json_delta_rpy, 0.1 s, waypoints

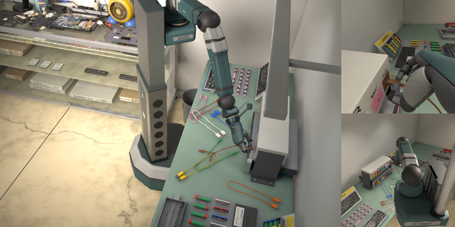R 145 -739 153, 54 -42 -73, -63 -78 -2, 3, tips 19 34 107, 19 57 108, 6 46 62. Base. Camera -495 -1497 1255, 24 68 -69, 95 -32 0

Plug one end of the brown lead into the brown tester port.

{"arm": {"position": {"x": 3.3, "y": -2.7, "z": 1.9}, "rotation": {"roll": 0.0, "pitch": 0.3, "yaw": -0.1}, "grip": 0.00, "thumb": {"thumb_x": 3.2, "thumb_y": 22.8, "thumb_z": -15.9}, "index": {"index_x": 4.7, "index_y": -22.1, "index_z": -17.0}, "middle": {"middle_x": 0.1, "middle_y": -0.8, "middle_z": -0.3}}, "base": {"forward": 0.2, "left": 0.0, "turn_left": 0.1}}
